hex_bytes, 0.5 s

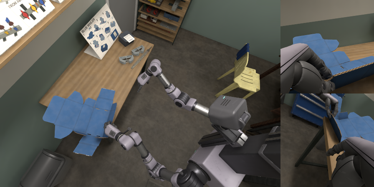R 123 1025 539, -1 100 -1, -76 -2 -65, 72, tips 15 -12 123, 26 105 125, 5 44 74, -11 40 66, -27 38 60. L -116 1064 244, -23 75 62, 87 44 -21, 0, tips 15 -38 124, 21 -51 125, 5 -53 124, -11 -53 121, -29 -51 109. Base. Camera 1940, 9 90 42, 99 -10 0

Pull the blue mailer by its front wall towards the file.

80080080080080080040B8008008008008008008008008008008008008008008009269308177468A8935FF78008008008008008008008008008008008007F87F3800800800800
